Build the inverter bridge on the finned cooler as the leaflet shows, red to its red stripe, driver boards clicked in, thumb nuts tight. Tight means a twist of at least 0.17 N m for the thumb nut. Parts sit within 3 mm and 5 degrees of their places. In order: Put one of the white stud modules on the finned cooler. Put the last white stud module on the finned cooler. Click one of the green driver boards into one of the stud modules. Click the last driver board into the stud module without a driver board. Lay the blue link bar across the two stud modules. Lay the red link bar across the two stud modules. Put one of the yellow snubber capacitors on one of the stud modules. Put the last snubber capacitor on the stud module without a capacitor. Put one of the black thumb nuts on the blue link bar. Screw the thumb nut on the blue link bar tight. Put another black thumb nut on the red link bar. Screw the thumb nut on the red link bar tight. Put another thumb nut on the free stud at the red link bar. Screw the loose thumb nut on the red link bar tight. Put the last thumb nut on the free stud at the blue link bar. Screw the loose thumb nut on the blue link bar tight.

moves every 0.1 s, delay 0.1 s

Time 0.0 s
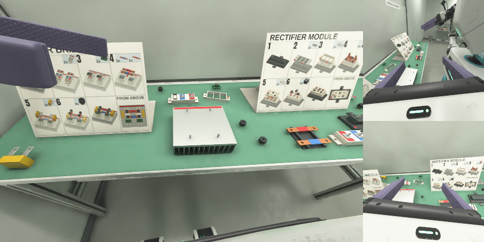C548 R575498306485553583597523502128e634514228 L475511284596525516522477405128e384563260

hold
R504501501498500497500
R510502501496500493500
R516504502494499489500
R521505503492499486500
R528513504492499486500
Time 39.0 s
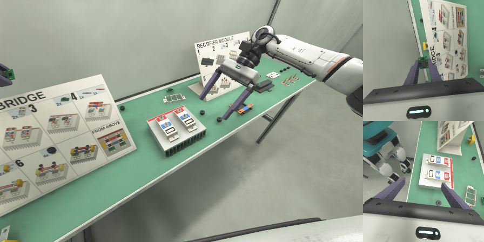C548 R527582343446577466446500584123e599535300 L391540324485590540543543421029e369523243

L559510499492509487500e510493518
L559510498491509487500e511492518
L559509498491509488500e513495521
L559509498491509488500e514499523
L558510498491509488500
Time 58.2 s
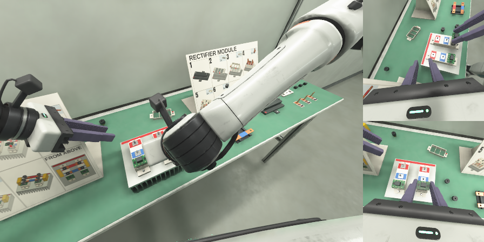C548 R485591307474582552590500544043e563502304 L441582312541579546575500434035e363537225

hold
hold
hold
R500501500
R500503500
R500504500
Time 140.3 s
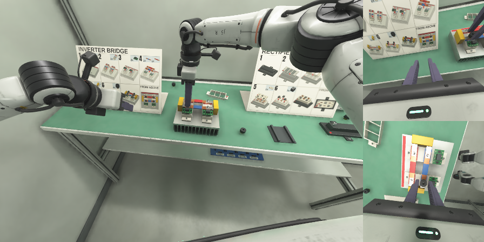C548 R506591363500600500496500400031e557513308 L446581343509577564599500486032e377540260

R500500500500449500500
R500500500500449500500
R501500500500449500500e500501501
R500500500500450500500
R500499501501450500500
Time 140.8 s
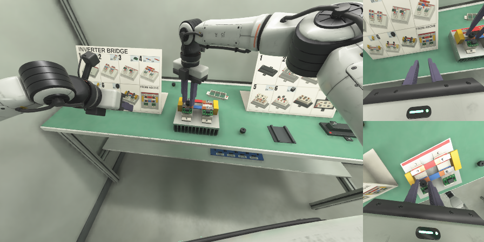C548 R506591363500600500581500441031e557516308 L446581343509577564599500486032e377540260

R500500500500449500500
R500500500500449500500
R500501500500449500500
R500500500500449500500
R500500500500450500500
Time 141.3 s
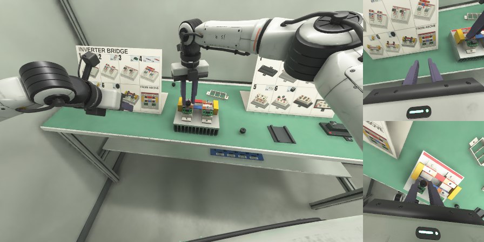C548 R506592363500600500594500534031e558518309 L446581343509577564599500486032e377540260

R500500500500450500500
R500500500500449500500
R500500500500449500500
R500500500500449500500
R500500500500450500500
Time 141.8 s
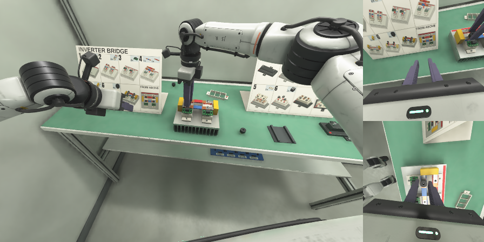C548 R506591363500600500525500597031e559520309 L446581343509577564599500486032e377540260

R500500500499450500500
R500500500500449500500e499501501
R499500500500449500500
R500499500500449500500
R500500500500453500482
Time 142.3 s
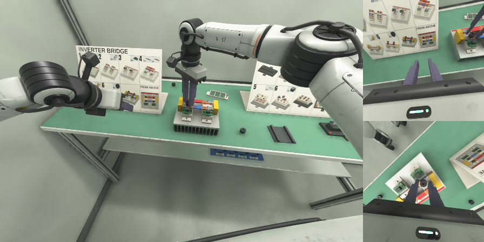C548 R506591363500600500434500575031e559521310 L446581343509577564599500486032e377540260

R501500500500470500500
R500500500500488500500
hold
hold
hold
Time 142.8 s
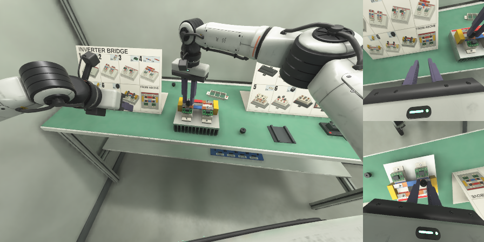C548 R506591363500600500411500545023e560522310 L446581343509577564599500486032e377540260

hold
R500500500500522500500
R500500500500544500500
R500500500500551500500
R500500500500552500500e499494499
R500500500500552500500
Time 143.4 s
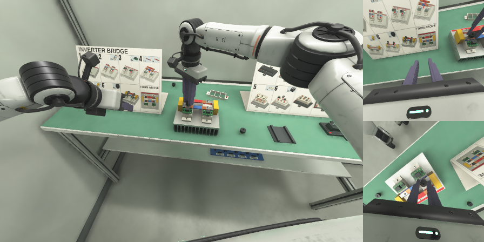C548 R506591363500600500446500584023e559522310 L446581343509577564599500486032e377540260

R500500500500551500500
R500500500500552500500
R500500500500552500500
R500500500500551500500
R500500500500551500500
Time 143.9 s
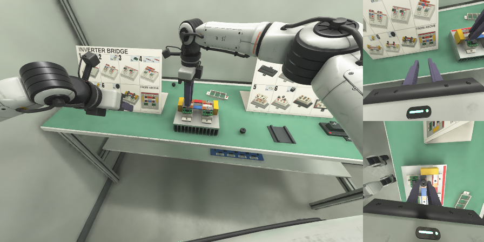C548 R506591363500600500541500591023e559520309 L446581343509577564599500486032e377540260

R500500500500552500500
R500500500500552500500e497494499
R500500500500552500500
R500501500500552500500
R500500500500551500500
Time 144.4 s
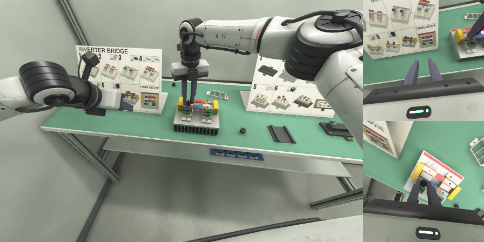C548 R506591363500600500599500516023e558517309 L446581343509577564599500486032e378540260

R500500500500551500500
R500501500500552500500
R500501500500552500500
R500501500500551500500
R500501500500550500500
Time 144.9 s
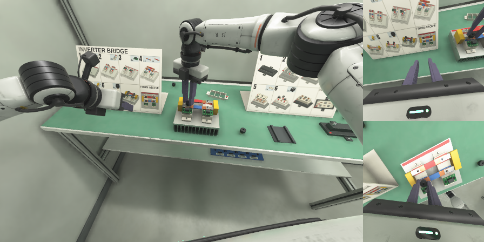C548 R506591363500600500567500426023e558515308 L446581343509577564599500486032e378540260

R500501500500544500500e496494499
R500501500500536500500
R500501500500533500500
R501501500500533500500
R501501500500533500500
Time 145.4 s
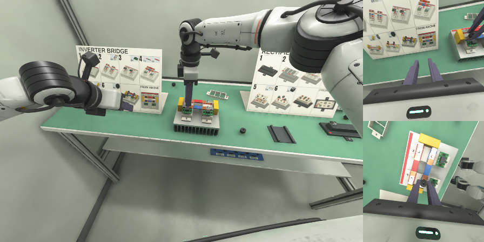C548 R506591363500600500496500400023e556513308 L446581343509577564599500486032e378540260

R501501500500531500500
R500501500500520500500
hold
hold
R500500500500501500515
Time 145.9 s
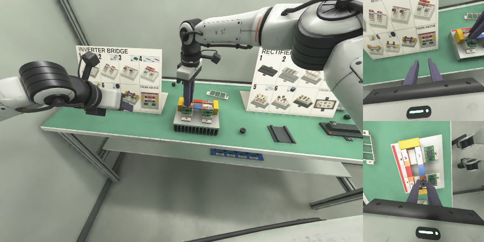C548 R506591363500600500457500410024e556512307 L446581343509577564599500486032e377540260

R500500500500501500508
hold
hold
hold
hold
hold
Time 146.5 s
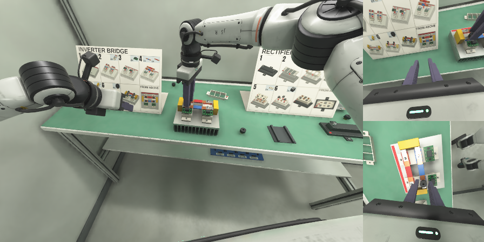C548 R506591363500600500456500410032e556512307 L446581343509577564599500486032e377540260

hold
R500486500
R504475499500498500500
R519481493500492500505
R536496486499485500500
R544506484499482500500
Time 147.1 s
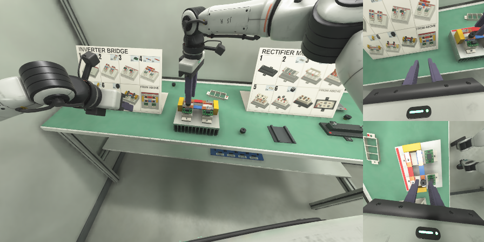C548 R510584361500600501461501408032e561507306 L446581343509577564599500486032e378540260

R545512484500482500507
R545514483500482500500
R545514483499481499500
R545514484499481499500e538502485
R545514483499482500504e540507483
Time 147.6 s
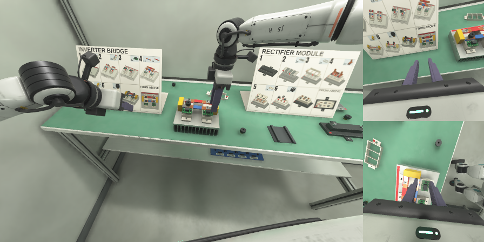C548 R535590352500600500495500400039e587506300 L446581343509577564599500486032e377540260

R544513483500482500500e542514481
R545514483500482500500e541521480
R545516483499482499500e538521478
R542518484499483499500e531516478
R527521490500489500500
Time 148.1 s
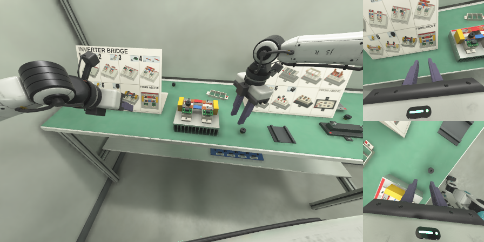C548 R560598343500600500530500405043e610514289 L446581343509577564599500486032e377540260

R512522496500495500505
R504515498
hold
R500500500500500500497
hold
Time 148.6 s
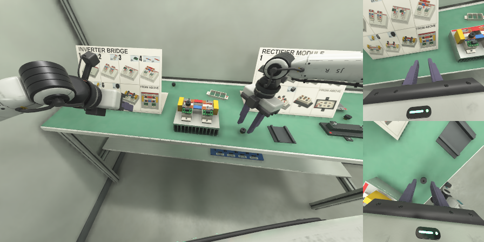C548 R568607340500600500541500409048e615519285 L446581343509577564599500486032e377540260

hold
R500500500
hold
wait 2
R500506500
R501513500e501511502
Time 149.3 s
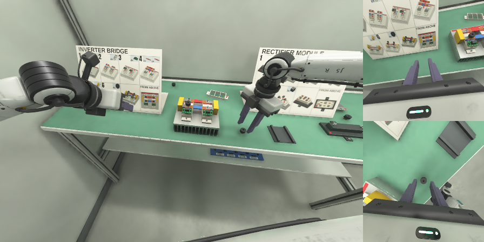C548 R568606340500600500541500409045e615519285 L446581343509577564599500486032e378540260

R501516501e501512502
R502514501e499508503
R500508500
hold
hold
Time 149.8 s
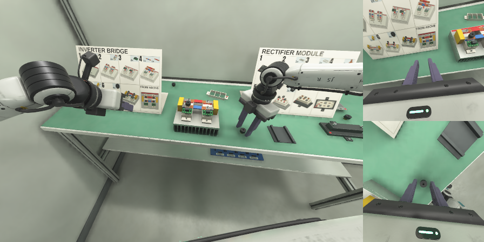C548 R568613340500600500541500409045e615523286 L446581343509577564599500486032e377540260

hold
R501500500500500500467
hold
R500500500
hold
hold
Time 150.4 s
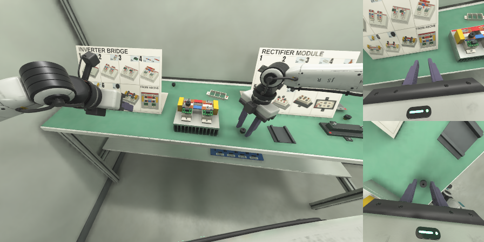C548 R568613340500600500541500409045e615523286 L446581343509577564599500486032e377540260

hold
hold
hold
R500493500
R500481500
R494472505500498500500
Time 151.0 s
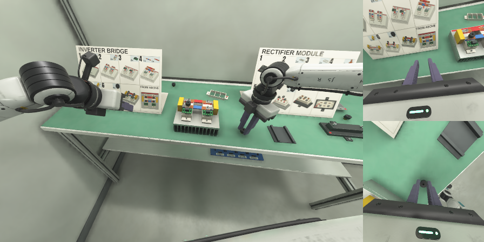C548 R568612340500600500541500409023e615523286 L446581343509577564599500486032e377540260

R485468512500494499500
R475471519499490499500
R468476525500488500500
R466481527500487500500
R465482528500486500500
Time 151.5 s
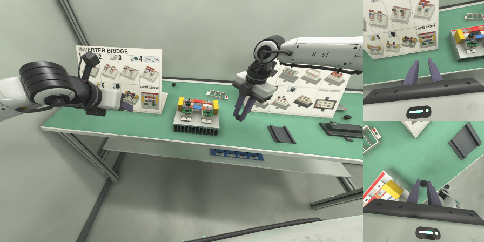C548 R558597348500600500553500415023e607517292 L446581343509577564599500486032e378540260

R465482528501486500500
R465482528501486500500
R465483528501486500500
R465485528501486501500
R471493523501489501500
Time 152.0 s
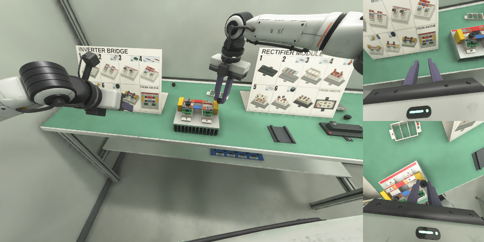C548 R538587364500600499574499433023e584515304 L446581343509577564599500486032e378540260

R483508514501494500500
R494514506
hold
hold
hold
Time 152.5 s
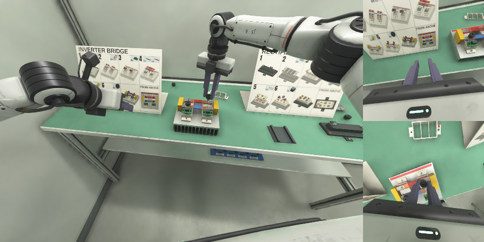C548 R530589370500600500581500441023e572518308 L446581343509577564599500486032e377540260

R500500500
R500502501
R500503501
R499504500
R500505500
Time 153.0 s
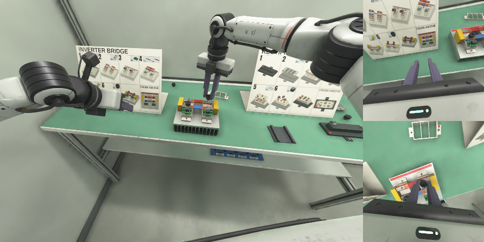C548 R530589370500600500581500441023e572519308 L446581343509577564599500486032e377540260

R500506500
R500505500
R500504500
hold
hold
hold
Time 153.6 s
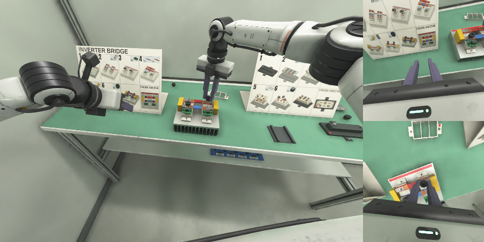C548 R530591371500600500581500441023e572520308 L446581343509577564599500486032e377540260

R500502500500522500500
R500502500500544500500e498494499
R500502500500551500500
R500501500500552500500
R500501500500553500500
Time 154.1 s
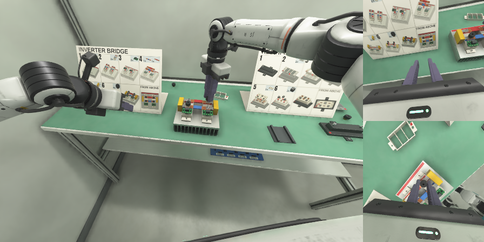C548 R530591371500600500531500405023e571518308 L446581343509577564599500486032e378540260

R500501500500553500500
R500501500500552500500
R500501500500548500514
R500501500500529500508
R500501500500510500500
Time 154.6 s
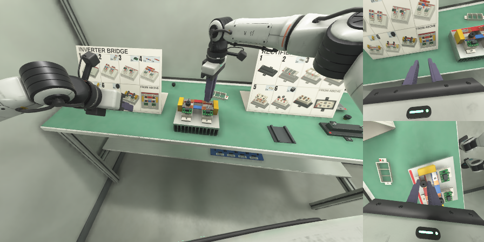C548 R530591371500600500442500418023e571516308 L446581343509577564599500486032e377540260

hold
hold
hold
R500500500500496500500
R500500500500477500500
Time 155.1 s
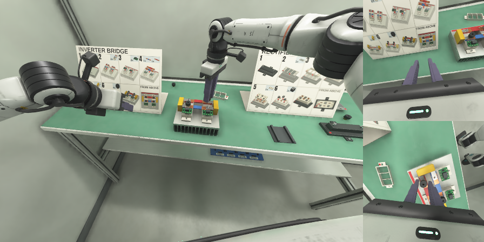C548 R530592371500600500440500420031e570516308 L446581343509577564599500486032e377540260

R500500500500457500500
R500500500500448500500
R500500500500447500500
R500500500500447500500
R500500500500447500500
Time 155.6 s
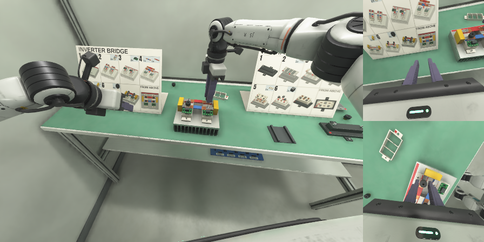C548 R530592370500600500520500402031e571518308 L446581343509577564599500486032e377540260

R500500500500447500500
R500500500500447500500
R500500500500447500500
R500500500500447500500e500500500
R500500500500447500500
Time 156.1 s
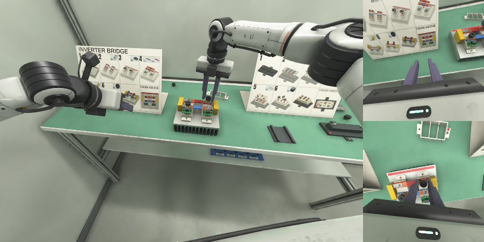C548 R530592370500600500594500466031e572520308 L446581343509577564599500486032e377540260

R500499500500446500500
R500500500500446500500
R500500500500447500500
R500501500500447500500
R500501500500447500500
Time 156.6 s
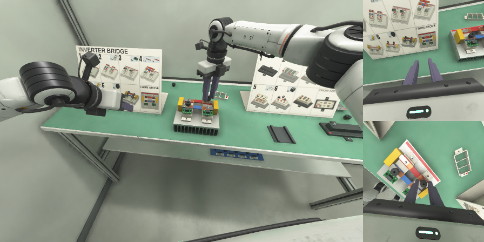C548 R530592370500600500578500563031e572521309 L446581343509577564599500486032e377540260

R500500500500447500500
R500500500500447500500
R500500500500447500500
R500500500500447500500
R500500500500447500500
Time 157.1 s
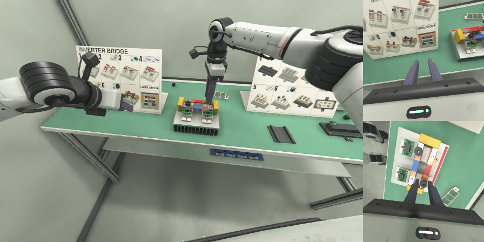C548 R530592370500600500487500599031e573523309 L446581343509577564599500486032e377540260

R500500500499447500500
R500500500499447500500e497498500
R500500500500450500481
R500499501501468500500
R501500501500488500500
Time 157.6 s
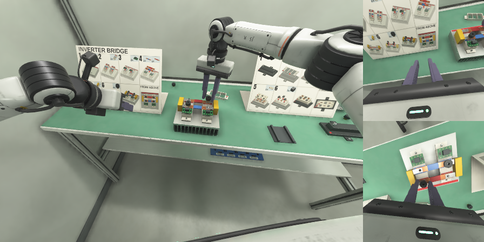C548 R530591370500600500412500547031e573523309 L446581343509577564599500486032e378540260

hold
hold
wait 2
R501501500500523500500
R501501500500545500500
R501501500500552500500
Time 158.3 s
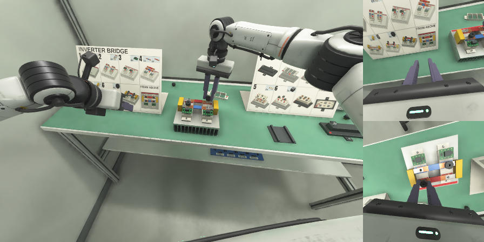C548 R530591371500600500416499555022e573523309 L446581343509577564599500486032e378540260

R500501500499553500500
R500501500499554500500
R500501500500554500500
R500501500500553500500
R500501500500553500500
